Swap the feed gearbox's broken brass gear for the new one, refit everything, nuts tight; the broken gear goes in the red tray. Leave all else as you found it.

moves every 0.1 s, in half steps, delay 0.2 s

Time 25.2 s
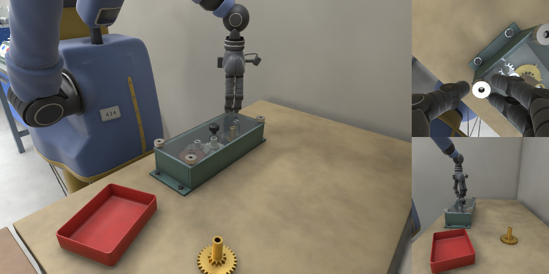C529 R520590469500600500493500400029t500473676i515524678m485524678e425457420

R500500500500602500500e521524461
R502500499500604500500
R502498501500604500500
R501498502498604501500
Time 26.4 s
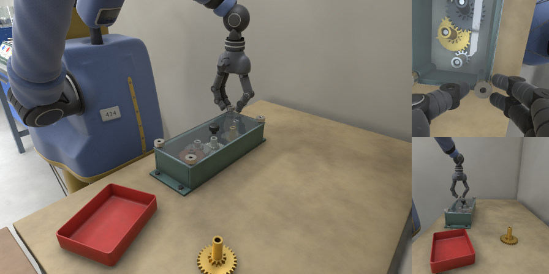C529 R521590467500600500428500569030t500473676i515525678m485525678e437472398

R497500505500594500500
R497498503500592500500e506510490
R497500503500598500500
R497498503498602501500e513516488
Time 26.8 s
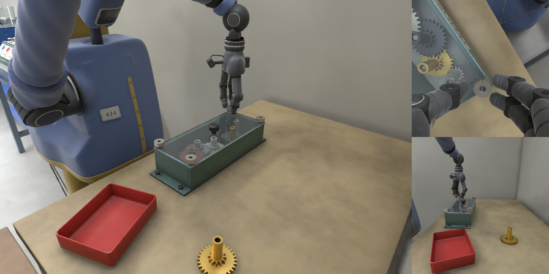C529 R520589467500600500482500598030t500473676i515525678m485525678e441477393

R499500502498600501500
R499498504498600499500t500502500i500497500m500498500
R498500507499600498500t500505500i500495500m500495500e520526480
R497502505500598500500i500495500
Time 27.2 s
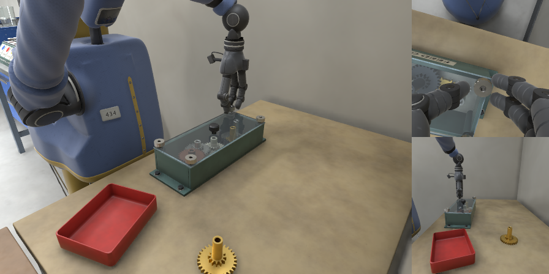C529 R520590467500600500558500581030t500473676i515525678m485525678e443480391

R499502504500578500500t500505500i500495500m500495500
R501500504500540500500t500505500i500499500m500495500
Rt500501500i500499500m500499500
Rt500505498i500496499m500498499
